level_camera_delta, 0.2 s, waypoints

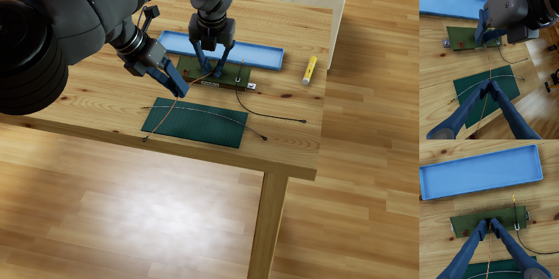R 48 744 1154, 6 95 30, 98 0 -21, 9. L -26 715 1020, 58 78 21, 70 -36 -61, 0. Camera 1582, 4 64 77, 100 -5 0

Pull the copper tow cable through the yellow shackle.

R501498501500500500499 L502517503500499494500
